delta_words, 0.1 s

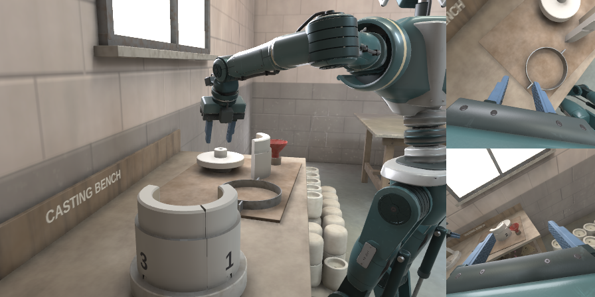R 698 49 1478, -92 22 33, 37 21 91, 110. L -11 202 974, -12 91 40, 96 1 27, 49. Base. Camera 434, 0 23 97, 100 -1 0

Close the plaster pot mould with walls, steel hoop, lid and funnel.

R right 0 L right 19 down 1 away 49 cw 3 B500500500
